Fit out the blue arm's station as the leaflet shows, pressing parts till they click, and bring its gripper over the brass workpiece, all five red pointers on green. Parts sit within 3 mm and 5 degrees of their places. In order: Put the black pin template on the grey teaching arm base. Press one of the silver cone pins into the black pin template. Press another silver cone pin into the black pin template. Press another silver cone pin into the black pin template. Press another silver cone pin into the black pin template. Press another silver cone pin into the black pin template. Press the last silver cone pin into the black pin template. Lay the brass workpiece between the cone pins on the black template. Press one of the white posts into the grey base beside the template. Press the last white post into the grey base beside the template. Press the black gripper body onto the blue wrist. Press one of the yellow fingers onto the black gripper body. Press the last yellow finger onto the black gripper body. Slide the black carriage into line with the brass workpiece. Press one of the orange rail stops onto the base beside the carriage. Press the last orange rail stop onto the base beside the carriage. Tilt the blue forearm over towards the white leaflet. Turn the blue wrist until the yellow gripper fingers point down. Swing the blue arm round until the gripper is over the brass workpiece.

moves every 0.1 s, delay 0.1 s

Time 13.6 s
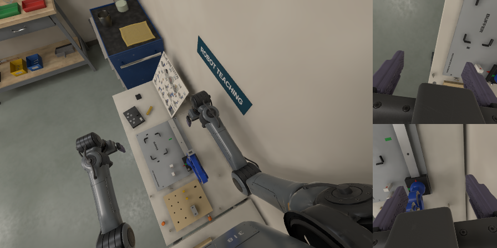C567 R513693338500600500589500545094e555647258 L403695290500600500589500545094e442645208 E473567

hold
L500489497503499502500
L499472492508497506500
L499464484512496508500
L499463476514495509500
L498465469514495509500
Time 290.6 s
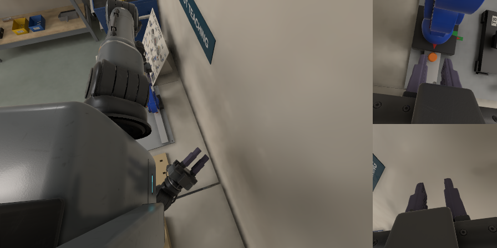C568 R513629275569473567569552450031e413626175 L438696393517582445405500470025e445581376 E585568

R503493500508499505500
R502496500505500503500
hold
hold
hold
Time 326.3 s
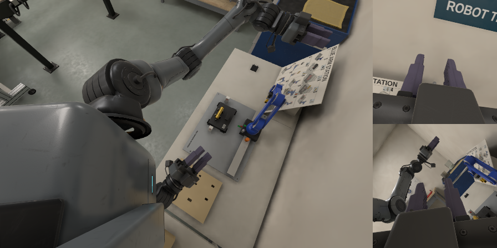C568 R514626276571470564565564459031e412624179 L616588361587501450450498413035e498611356 E585568

L504500495 B518476500
B511484500
B507491500
B510487500
R501500500 B516478501
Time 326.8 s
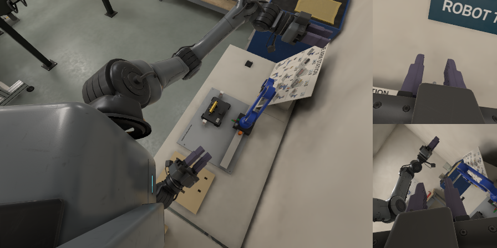C568 R515626275571470564565564459031e412624179 L616589361587500450450498413035e498611357 E585568

B518474500
B514480500
B507490500
B508490500
B514481500
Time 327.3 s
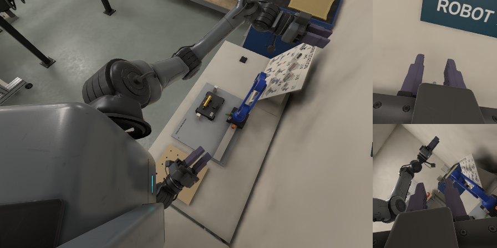C568 R515626275571470564565564459031e412624180 L616588361587500450450498413035e497611357 E585568

B519475500
B516478500
B508489500
hold
hold
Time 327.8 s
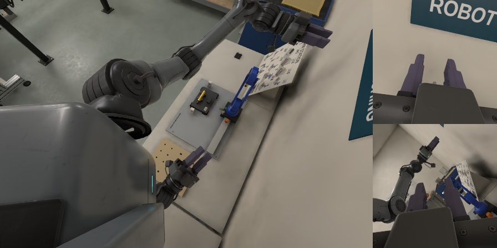C568 R515626275571470564565564458031e412624180 L616588361587500450450498413035e497611357 E585568

hold
hold
hold
hold
hold
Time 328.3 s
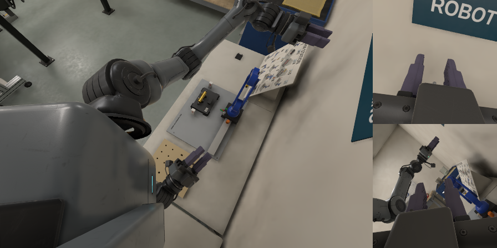C568 R515626275571470564565564459031e412624179 L616588361587500450450498413035e498611357 E585568

hold
L500501500
L499505503501499499500
L497511508502499498500
L495519512504498497500e486503505
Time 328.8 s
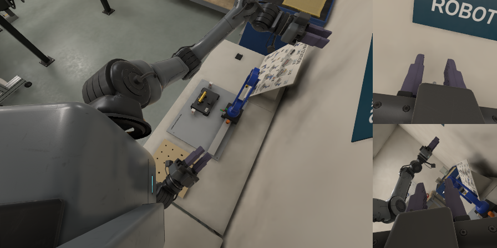C568 R515626275571470564565564459031e412624179 L616589362587500450450499413035e497611357 E585568

L492526518506497495500e478504508
L487533522508496493500e474505508
L483538525510495492500e471505508
L478542528513495492500e468502509
L472544529516496491500e467500510
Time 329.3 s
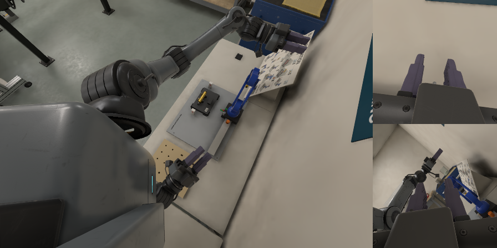C568 R515626275571470564565564459031e412624179 L610605372590497456457515411035e485613360 E585568

L466543529519496490500e466497510
L462542526520497490500e466495509
L459539523521499491500e468491509
L457536519522500491500e470490509
L457530516522502491500e474488508
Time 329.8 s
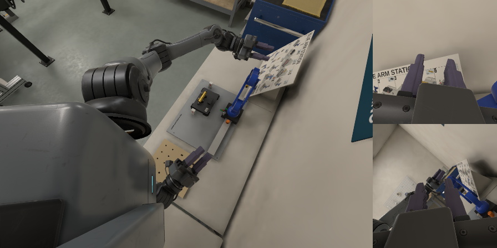C568 R515626275571470564565564459031e412624179 L591628387591496459467553421035e467611366 E585568

L458526511520503492500e478488507
L463520508518504493500e483488506
L468516505515505494500e487488504
L475511503512504496500
L483507501508503497500
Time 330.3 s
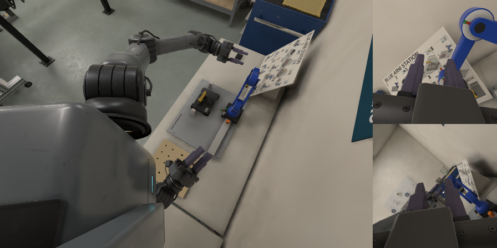C568 R515626275571470564565564459031e412624179 L569641393588499453474581448035e456604370 E585568

L491504500504502498500
hold
hold
L513512493500500500506
L525524486
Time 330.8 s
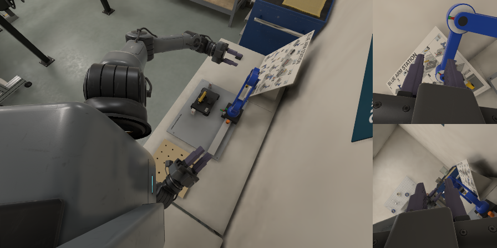C568 R515626275571470564565564459031e412624179 L564643393587500450475586456035e454603370 E585568

L531528481
L528526483
L516516490
L505505497500499501500
hold
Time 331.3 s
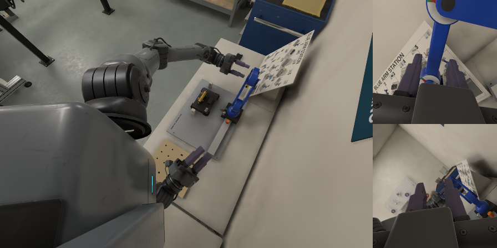C568 R515626275571470564565564459031e412624180 L577655385586499450475586456041e467610367 E585568

hold
hold
hold
hold
hold
hold
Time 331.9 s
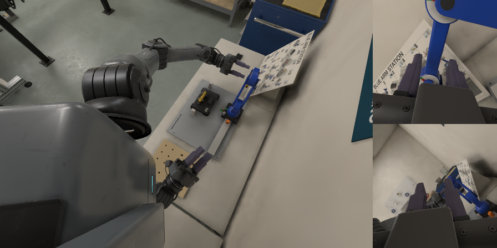C568 R515626275571470564565564459031e412624179 L577655385587500451474586455041e467610367 E585568

L513500493500501500500
L525500485
L527499485500501499500
L519500489
L509500495
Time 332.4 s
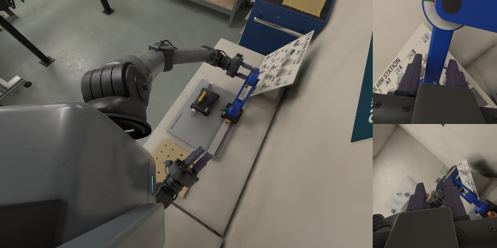C568 R515626275571470564565564459031e412624180 L586655380586499449474586456041e473611365 E585568

hold
hold
hold
L500500500500500500460
hold
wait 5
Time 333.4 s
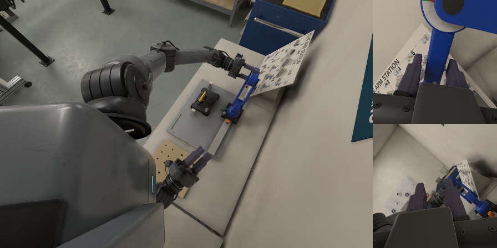C568 R515626275571470564565564459031e412624179 L588655379586500449474586456041e475611365 E585568

hold
L499500500500499500500
L494500503500495500500
L489500505500490500500
L484500507500486500500
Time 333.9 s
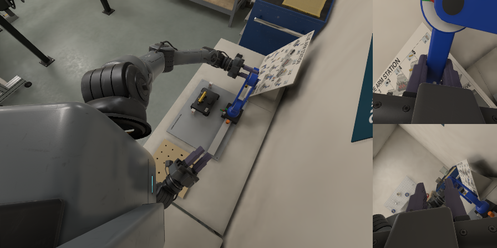C568 R515626275571470564565564459031e412624179 L587655380588500452476586455026e471612365 E585568

L482500507500485500500
L479500506500484500500
L478500506500483499500
L476500505500483499500
L476500503500483499500
